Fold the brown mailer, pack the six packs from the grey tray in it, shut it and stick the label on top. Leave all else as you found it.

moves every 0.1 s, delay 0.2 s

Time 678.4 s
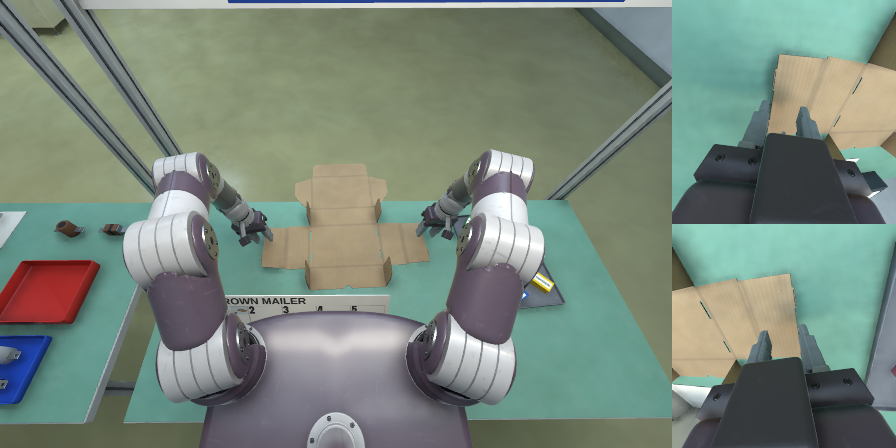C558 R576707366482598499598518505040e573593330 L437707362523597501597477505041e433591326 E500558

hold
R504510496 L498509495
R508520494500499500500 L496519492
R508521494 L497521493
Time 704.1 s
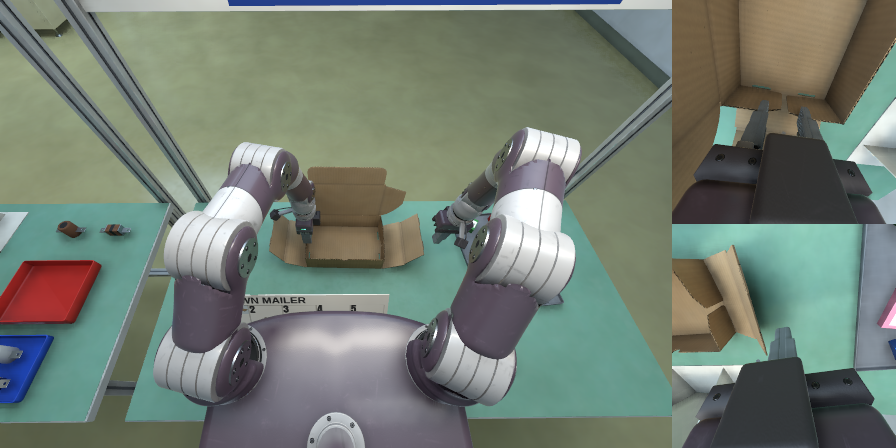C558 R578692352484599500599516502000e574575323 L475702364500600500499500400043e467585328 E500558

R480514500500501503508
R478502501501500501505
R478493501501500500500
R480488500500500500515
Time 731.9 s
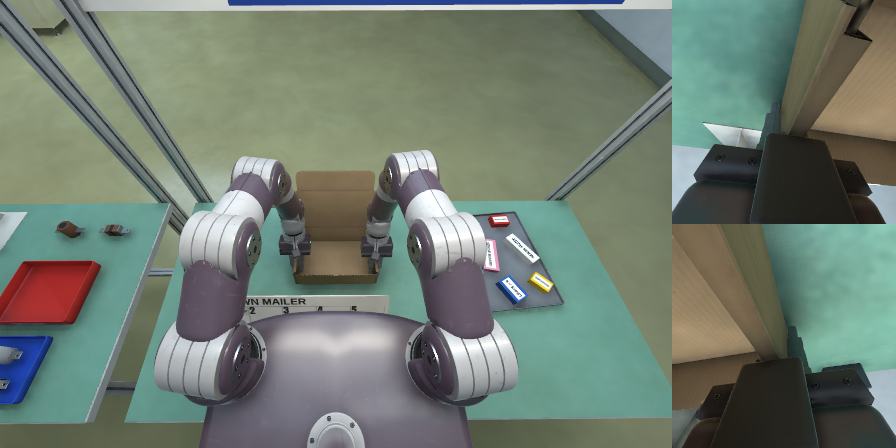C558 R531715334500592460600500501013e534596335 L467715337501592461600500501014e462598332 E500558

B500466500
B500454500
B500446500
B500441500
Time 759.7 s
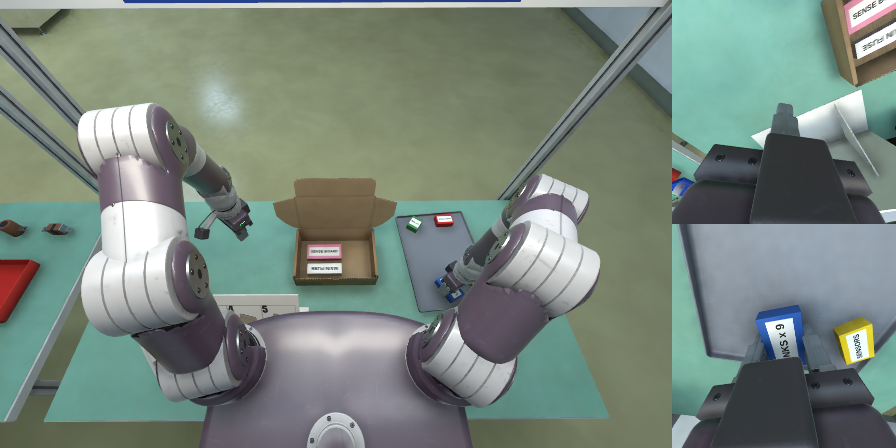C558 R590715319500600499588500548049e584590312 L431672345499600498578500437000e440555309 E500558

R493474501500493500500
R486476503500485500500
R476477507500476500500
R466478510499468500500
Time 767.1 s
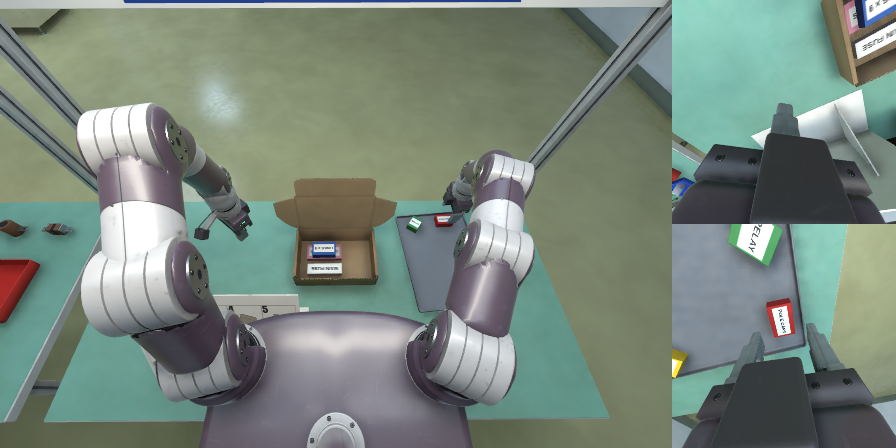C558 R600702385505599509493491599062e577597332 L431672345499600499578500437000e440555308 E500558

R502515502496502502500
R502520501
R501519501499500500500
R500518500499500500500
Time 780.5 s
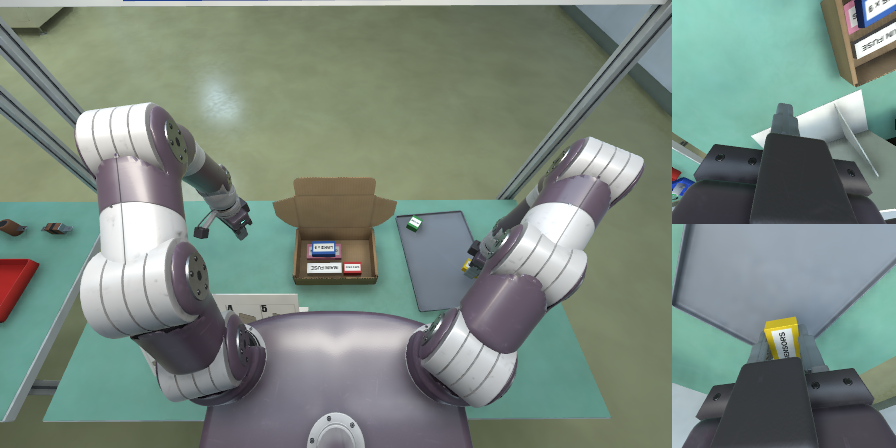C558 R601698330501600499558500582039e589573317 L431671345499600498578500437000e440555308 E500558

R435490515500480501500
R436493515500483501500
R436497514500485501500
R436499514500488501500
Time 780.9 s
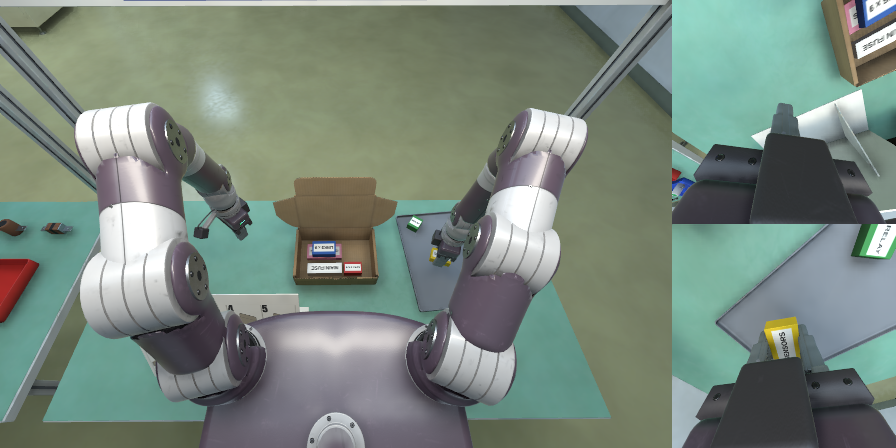C558 R575692337502600500530500595039e569566324 L431671345499600498578500437000e440555308 E500558

R436500514500490501500
R435501514500491501500
R435502515500492502500
R441502514500493502500
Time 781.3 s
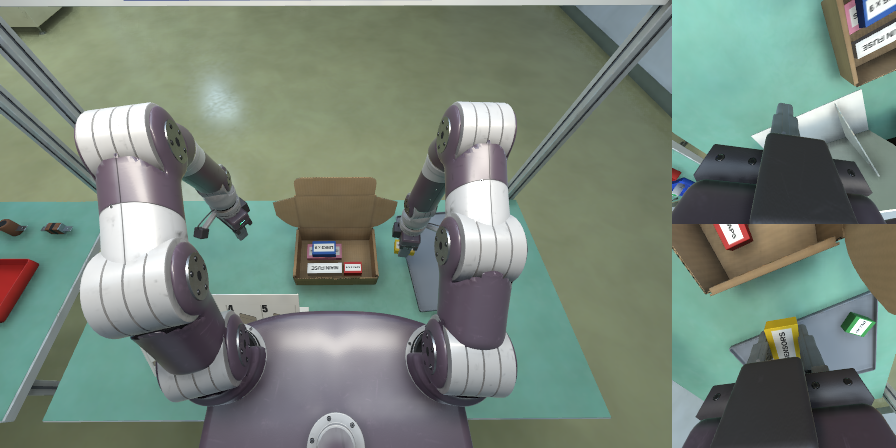C558 R548691344502600499511501599039e546566327 L431671345499600499578500437000e441555308 E500558

R448503512501494501500
R461504509501496501500
R474507506
R485519503
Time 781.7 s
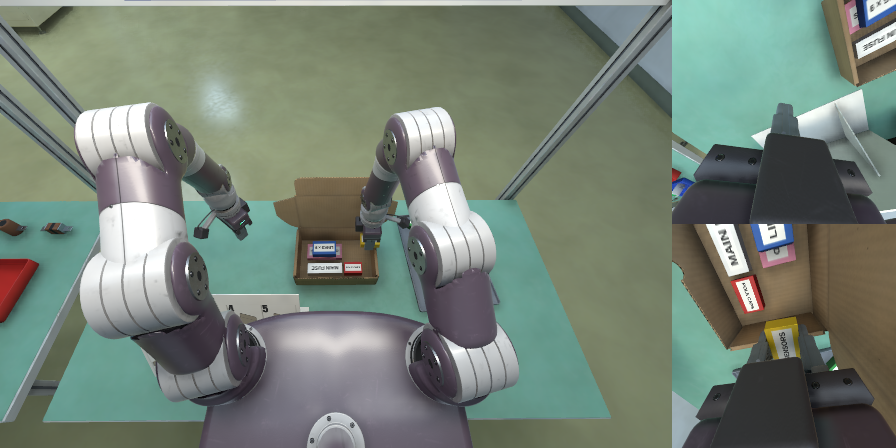C558 R523693351502600500500500600039e528570327 L431671345499600499578500437000e441555308 E500558

R492531502500500501500
R497535501
R499533500
R500528499
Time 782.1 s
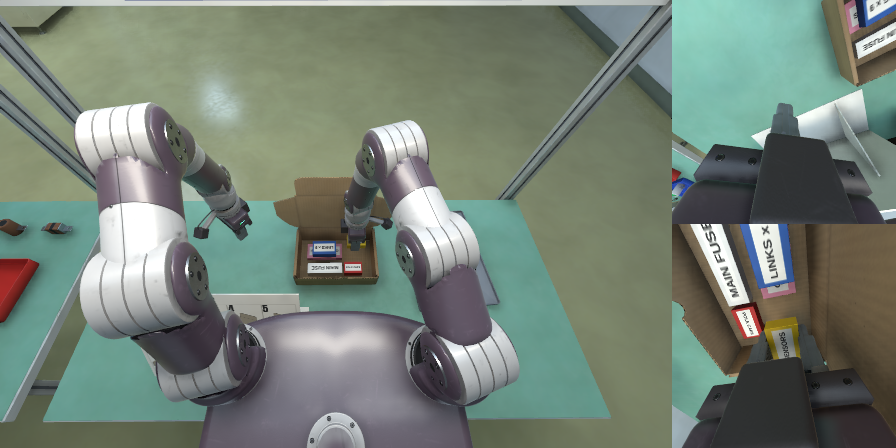C558 R515699353501600499499501600039e522578329 L431671345499600499578500437000e441555308 E500558

R501523499
R501516498
R501510499501500500514
R501505499
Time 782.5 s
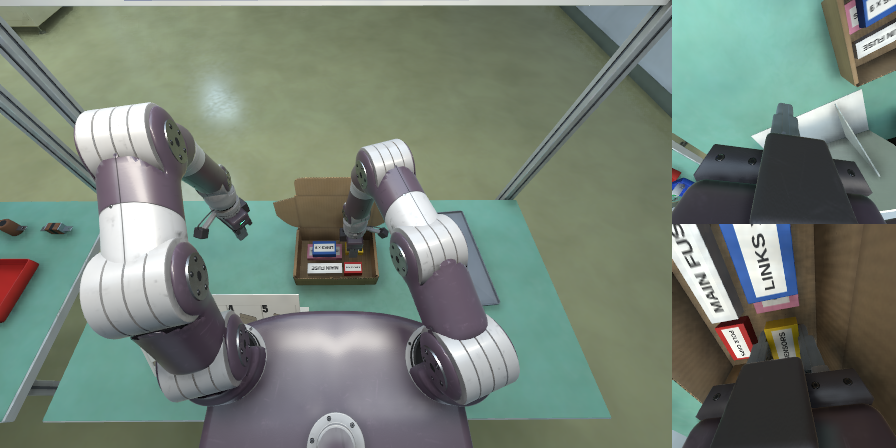C558 R514714353501600499499501600039e521590332 L431671345499600499578500437000e441554308 E500558

hold
R501500499500500500496
hold
hold
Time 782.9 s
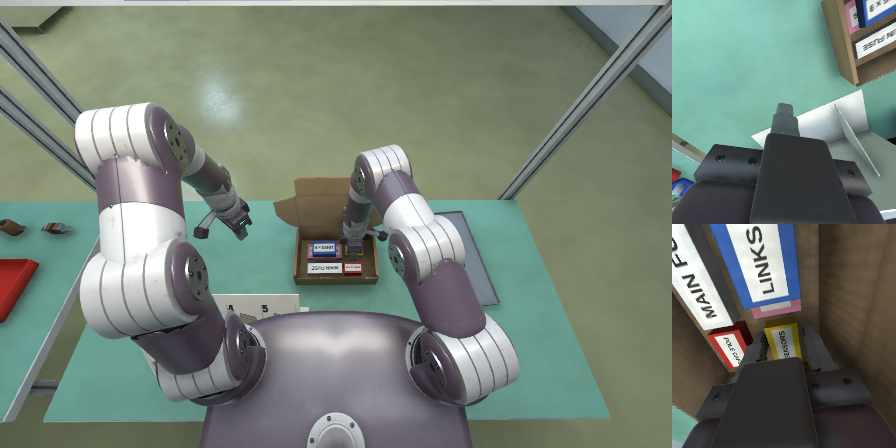C558 R514717353501600500499500600053e520592333 L431671345499600499578500437000e441555308 E500558

hold
R500499499
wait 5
R502499499
hold
hold
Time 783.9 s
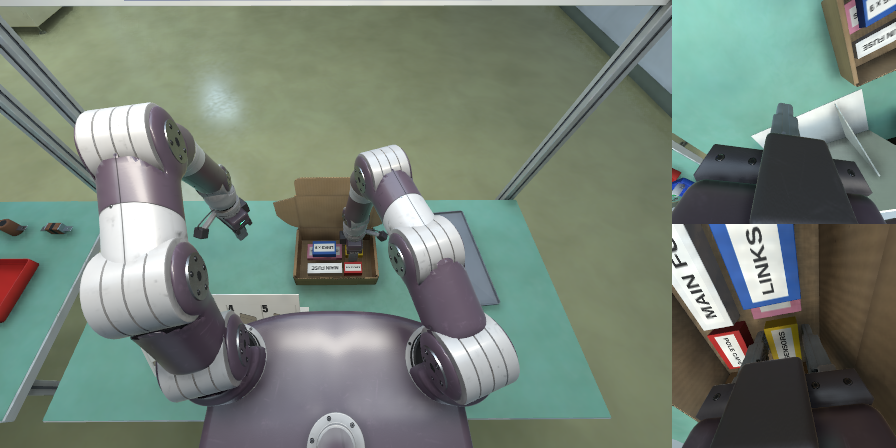C558 R514717353501600500499500600049e520592333 L431671345499600499578500437000e441555308 E500558

hold
R501493499
R501485499
R501476499
R501469499
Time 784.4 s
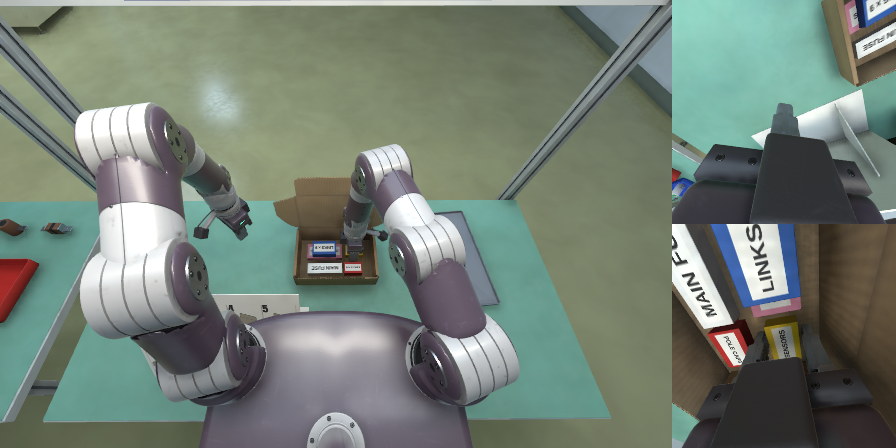C558 R515716353501600500499500600049e520591333 L431671345499600498578500437000e441555308 E500558

R501460499
R503457498500500500507
R515469496499501500500
R531484494499502500511
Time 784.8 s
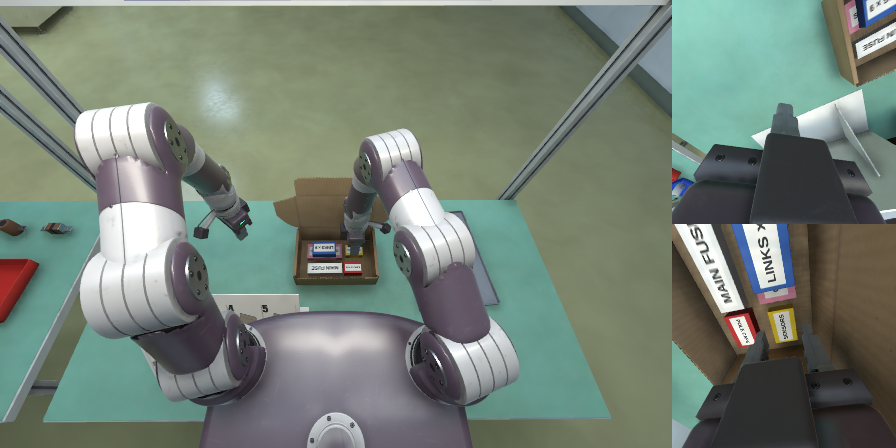C558 R515702353501600500499500600049e522579329 L431671345499600498578500437000e441555308 E500558

R548491493500503500500
R560494491500505500505
R565495492499506500500
R566496495499506499506
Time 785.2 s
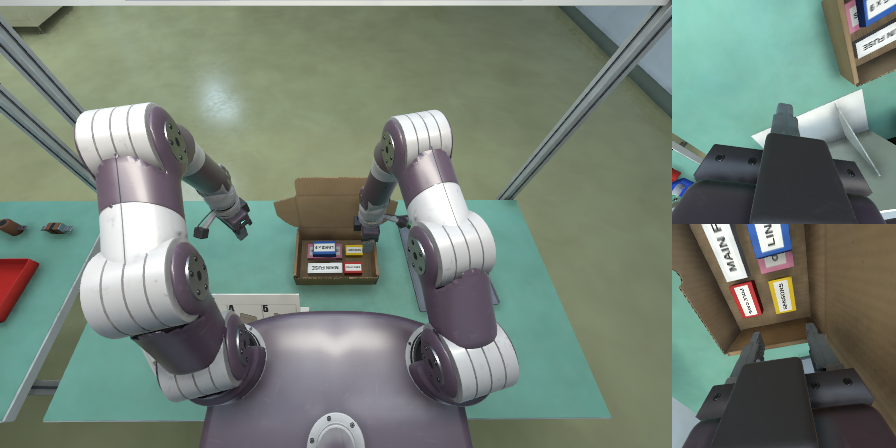C558 R527693351501600500501500600061e532570328 L431671345499600498578499437000e441555308 E500558

R562497501500507499500
R556498508500509499500
R545503521500513499500
R534509533500518499500
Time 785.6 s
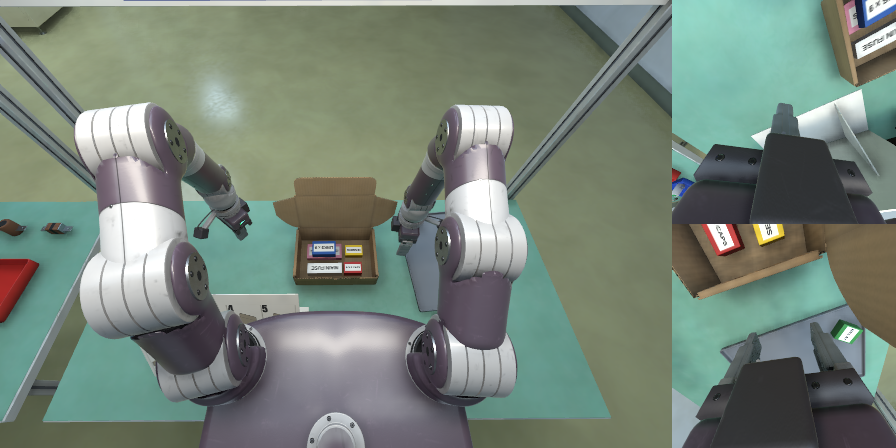C558 R554692350500600500511501599072e552568328 L431671345499600499578500437000e440555308 E500558

R524514544500522499500
R518517549500525499500
R514516546501524499500
R510513537501519499500
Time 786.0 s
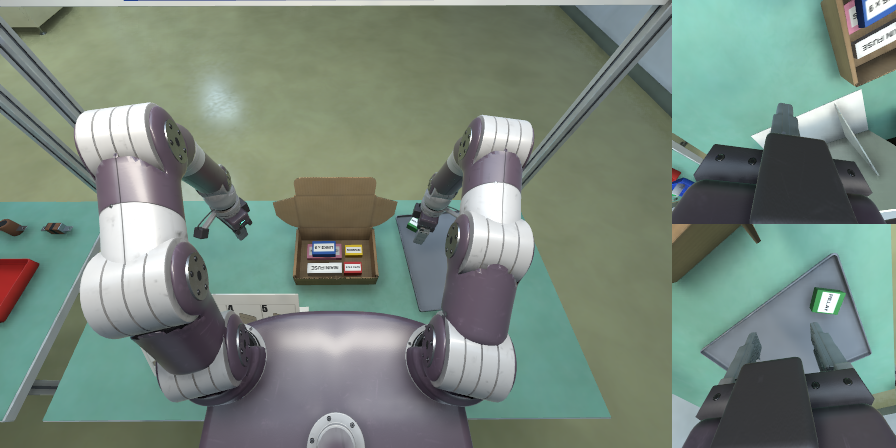C558 R569695363499600499535501593072e562576331 L431671345499600499578500437000e440555308 E500558

R505507521501511499500
R501502506
hold
hold
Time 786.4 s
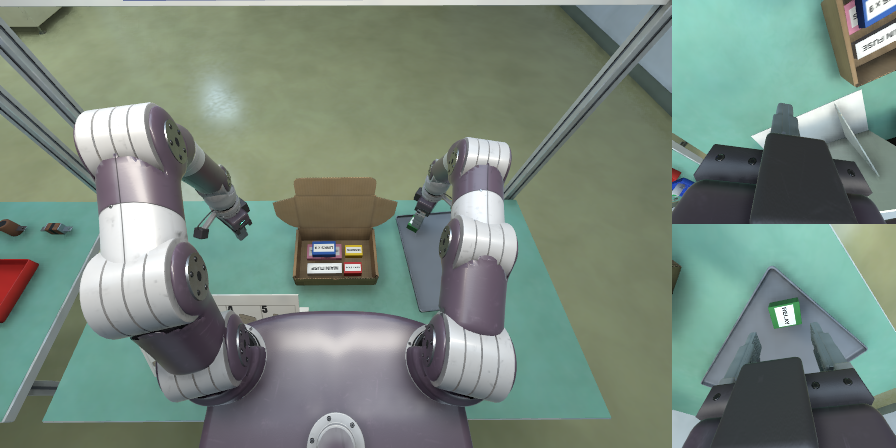C558 R573701378500600498560502580072e563590335 L431671344499600499578500437000e440554307 E500558

R500499500501500500500
hold
R500504501500499500500
R499512504500498500500
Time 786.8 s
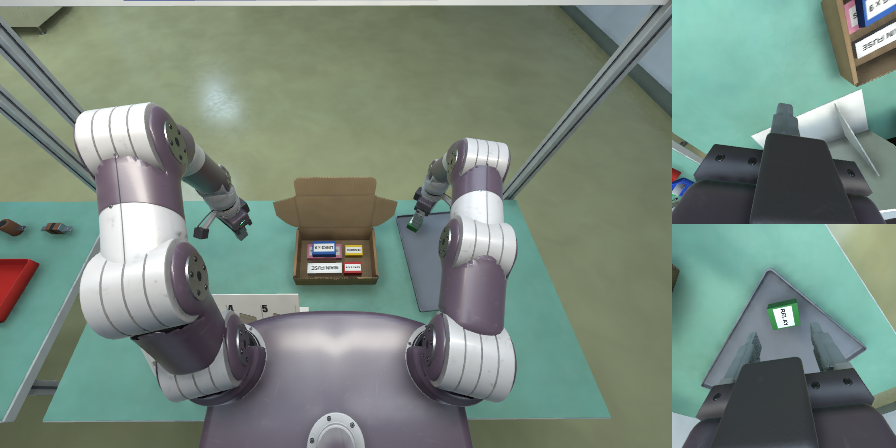C558 R573701379500600499560501580072e563590336 L431671345499600499578500437000e440554308 E500558

R499518505500497500500
R500519504
R500519502501499500500
R500518500
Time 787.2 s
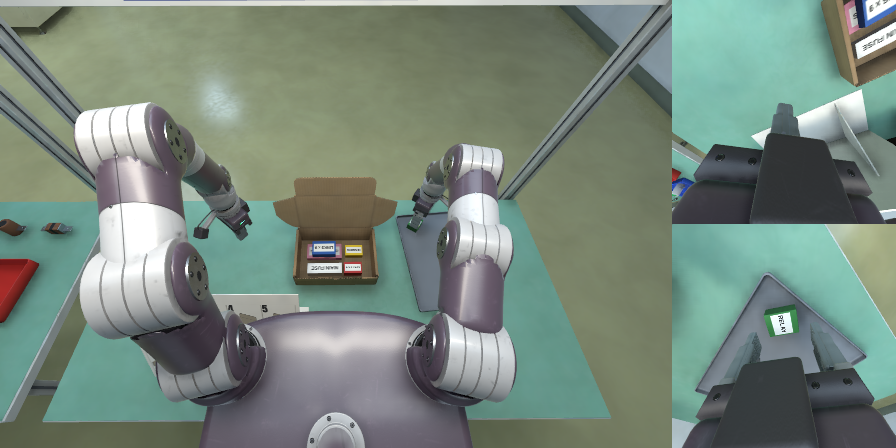C558 R573705380500600499558501581072e563596337 L431671345499600499578500437000e440554308 E500558

R500513499501500500490
R500507499
R500502499
R500500499
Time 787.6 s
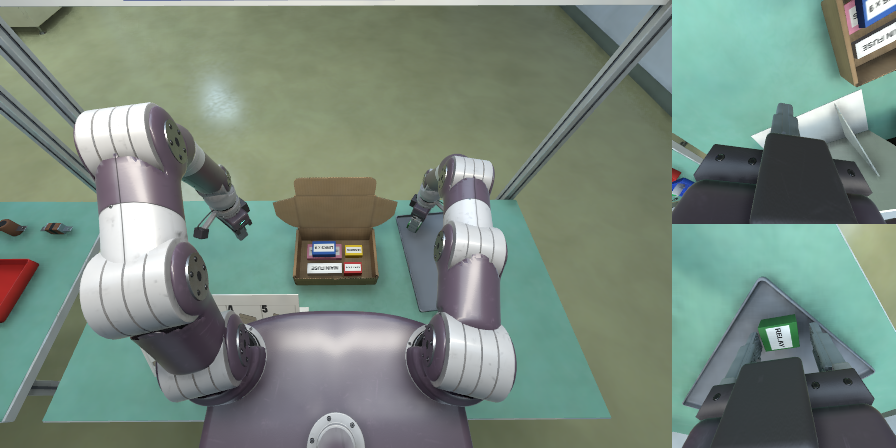C558 R573714381500600499557501582062e563603337 L431671344499600499578500437000e440554308 E500558

R500499499500500500481
hold
hold
hold
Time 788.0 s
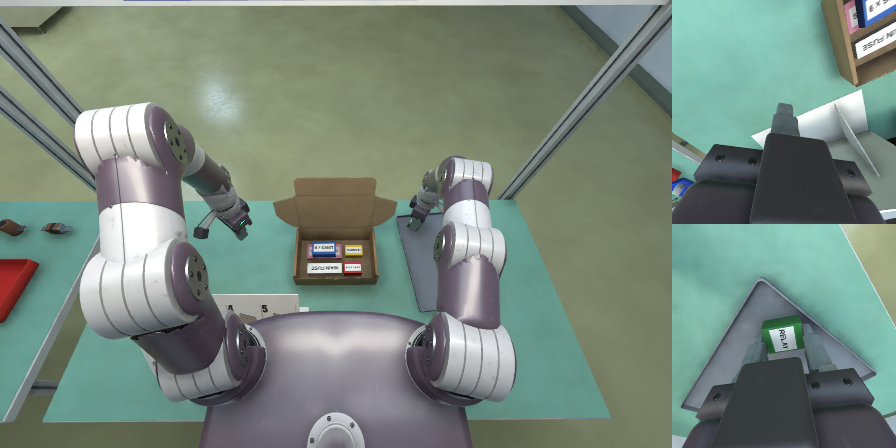C558 R573715381500600499557501582049e563604337 L431671345499600499578500437000e440554308 E500558

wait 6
R499499499
hold
hold
hold
R499489499
R499479499
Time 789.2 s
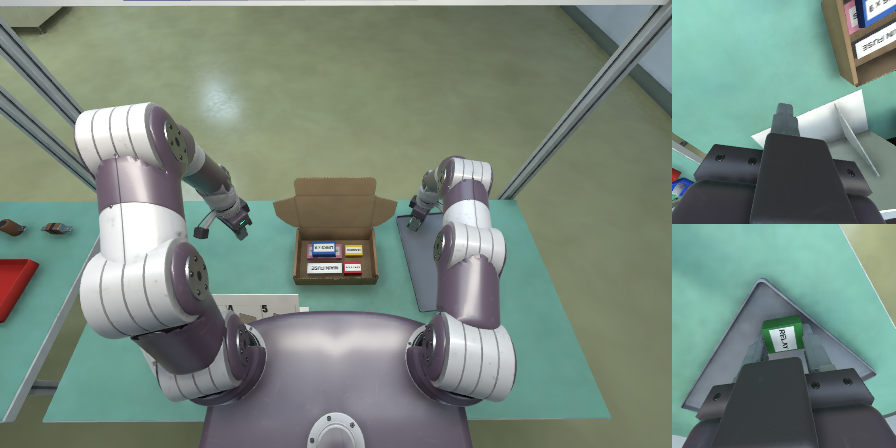C558 R573715381500600499557501582049e563604337 L431671345499600499578500437000e440554308 E500558

R500473498
R500472496500499500500
R498472486500495500500
R495473473499489500500
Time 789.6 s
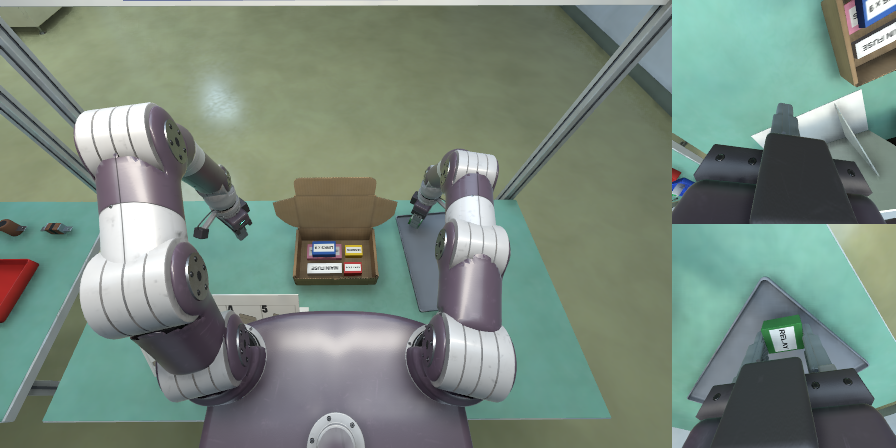C558 R573708381500600500557500582049e563597337 L431671344499600498578500437000e440554307 E500558

R490473457499482500500
R484475445499476500500
R478479444499476500500
R471485450499479500500
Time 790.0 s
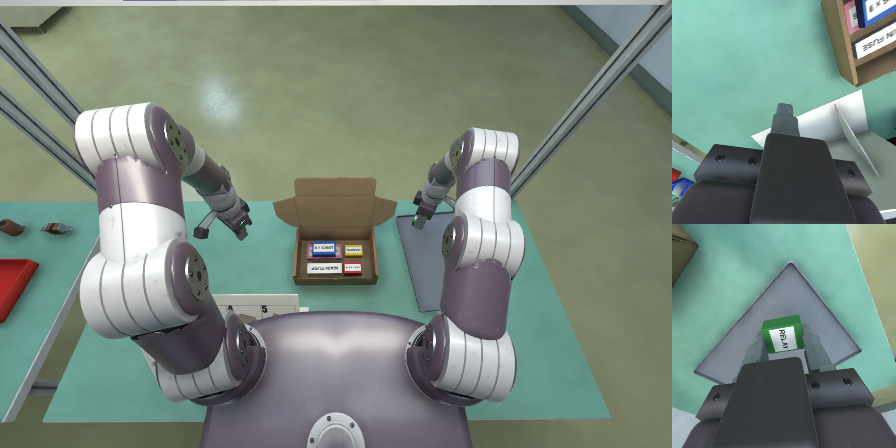C558 R571696370500600500543500590049e562580332 L431671344499600498578500437000e440555307 E500558

R461493466499483500500
R451498483499488500500
R441501494499492500500
R435501501499493501500
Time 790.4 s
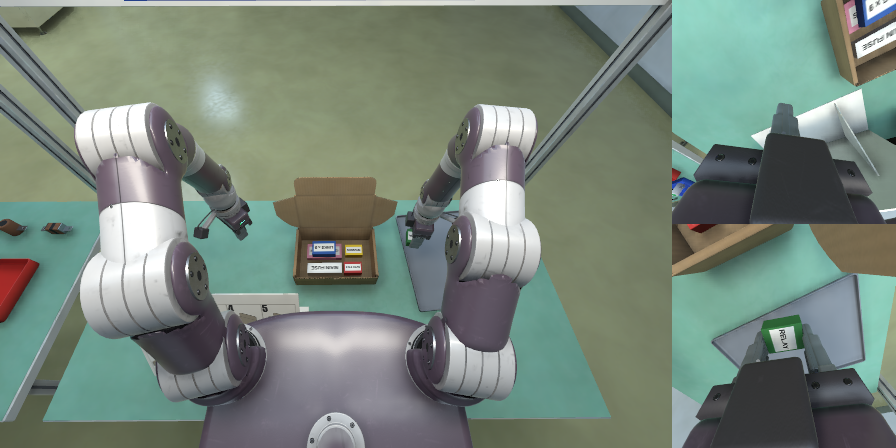C558 R558689351501600501513499599049e554566327 L431671345499600499578500437000e440555308 E500558

R433502504499494501500
R437502506500495501500
R451504506
R467506504500498502500
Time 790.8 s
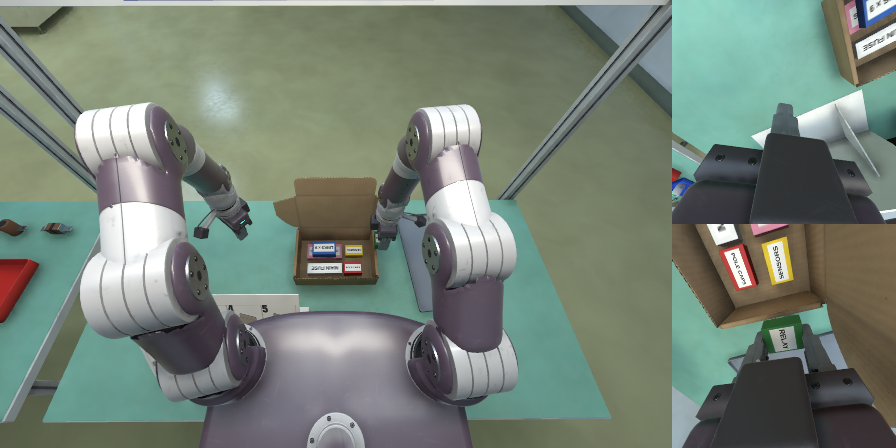C558 R532690350502600499502501600049e535567326 L431671345499600498578500437000e441555308 E500558

R481514502
R491522501
R496526500
R498524500
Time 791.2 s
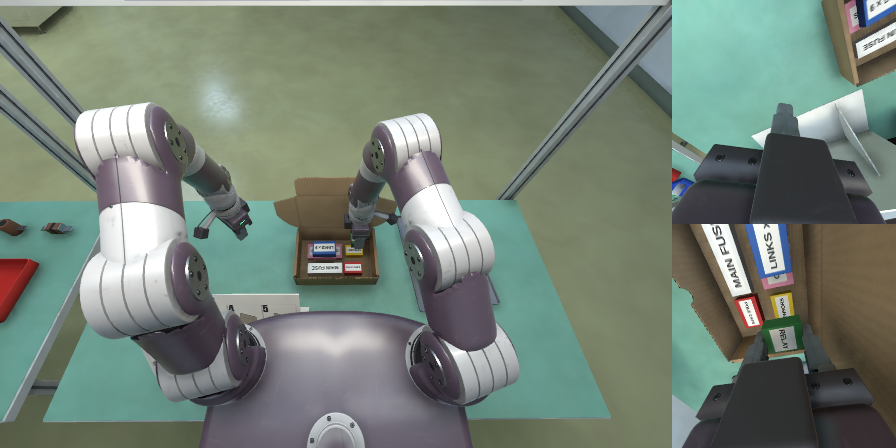C558 R517692353501600499499501600049e525572326 L431671345499600499578500437000e441555308 E500558

R500520499
R500517499
R501513499
R501509499501500500490
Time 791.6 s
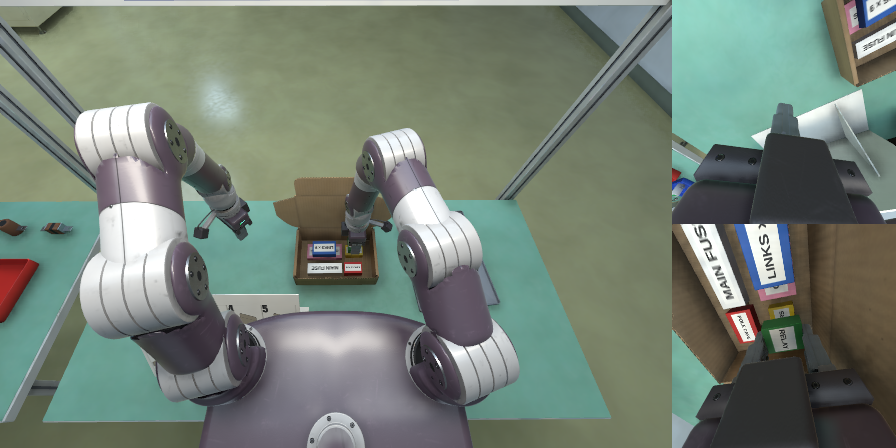C558 R515704353501600499499501600049e523581329 L431671345499600499578500437000e441555308 E500558

R501505499
R500502499500500500515
R500500499500500500510
hold
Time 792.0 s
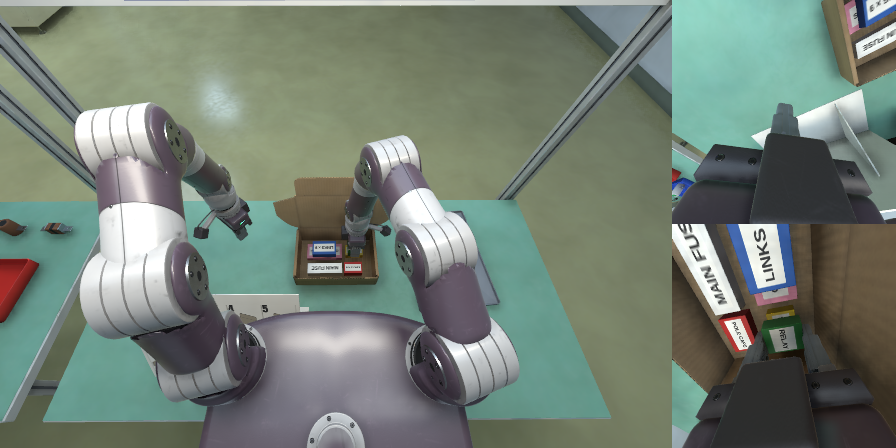C558 R515709353501600500499500600049e522585331 L431671345499600499578500437000e441555308 E500558

hold
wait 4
R502500499
hold
hold
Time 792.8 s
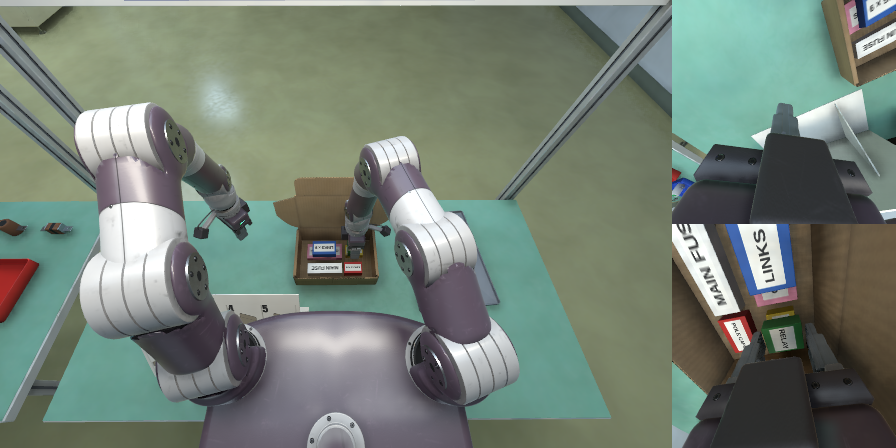C558 R515709353501600500499500600059e522586331 L431671345499600499578500437000e441555308 E500558

hold
R501492499
R501485499
R500478499
R500472499
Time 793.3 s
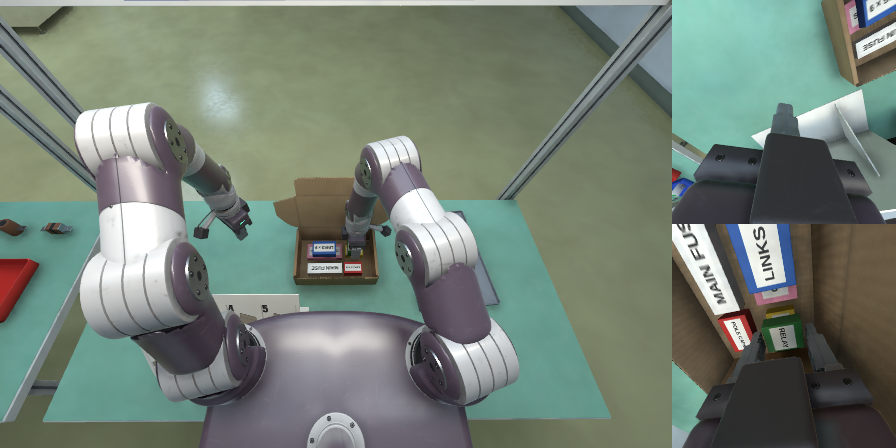C558 R516708353501600500499500600059e522585330 L431671345499600498578500437000e441555308 E500558

R501465499
R504463497
R517467493
R533473489 L501499499500500500514
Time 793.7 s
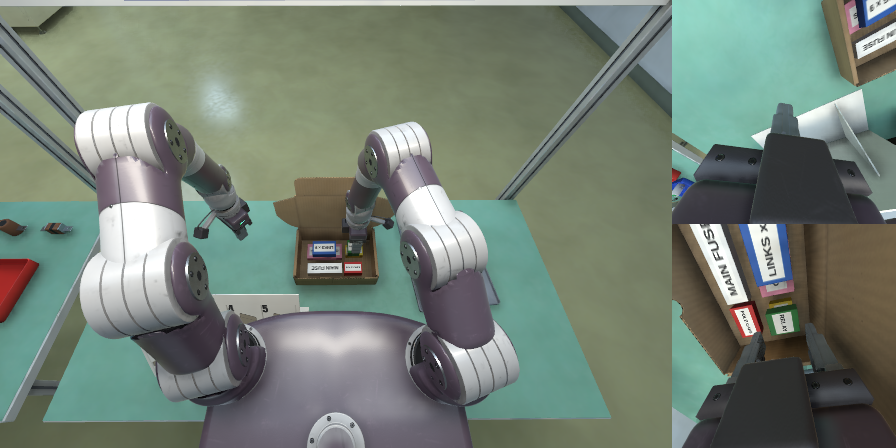C558 R515698353501600500499500600059e524574327 L431671345499600498578500437000e441555308 E500558

R548478486 L502498501501502500508
R557479486499500500493 L503496504501505499513
R555478493 L505493509501511498500
R546476501500500499486 L507490515502516497508
